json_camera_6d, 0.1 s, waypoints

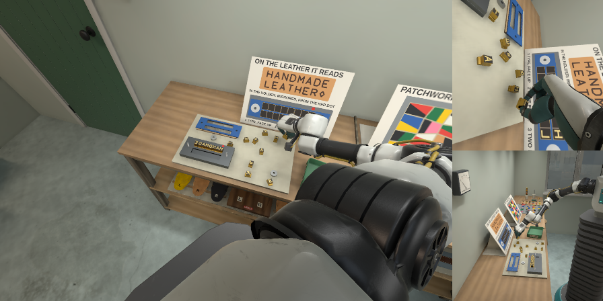R 264 -71 875, 29 33 90, -66 -61 43, 5, tips 15 31 124, 16 59 125, 7 44 65, -10 40 58, -21 40 53. Base. Head -38 55. Camera 739, 0 -57 -82
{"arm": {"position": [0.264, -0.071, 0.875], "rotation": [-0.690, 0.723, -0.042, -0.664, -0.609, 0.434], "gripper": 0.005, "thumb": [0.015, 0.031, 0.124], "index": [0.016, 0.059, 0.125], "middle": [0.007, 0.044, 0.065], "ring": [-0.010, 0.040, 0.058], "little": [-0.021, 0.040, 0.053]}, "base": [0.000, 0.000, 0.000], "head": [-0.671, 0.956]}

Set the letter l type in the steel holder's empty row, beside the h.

{"arm": {"position": [0.215, -0.084, 0.857], "rotation": [-0.528, 0.839, -0.130, -0.801, -0.442, 0.403], "gripper": 0.000, "thumb": [0.016, 0.042, 0.122], "index": [0.017, 0.049, 0.122], "middle": [0.007, 0.045, 0.063], "ring": [-0.010, 0.041, 0.058], "little": [-0.021, 0.041, 0.052]}, "base": [0.000, 0.000, 0.000], "head": [-0.668, 0.957]}
